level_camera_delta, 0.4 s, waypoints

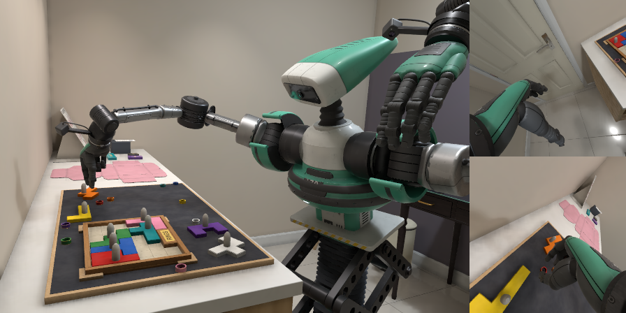R -421 258 1011, 0 100 0, -60 0 80, 13, tips 15 27 124, 15 66 125, 7 43 74, -10 40 66, -21 39 60. L 246 40 491, 0 100 0, 77 0 63, 96, tips 15 12 123, 21 -106 124, 4 -106 125, -13 -107 122, -28 -104 102. Base. Camera 348, 1 16 99, 100 -4 0

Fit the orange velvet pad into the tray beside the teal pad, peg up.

R431513616499496500501t500500500i500500500m500500500r500500500l500500500 L500500500 B500500500
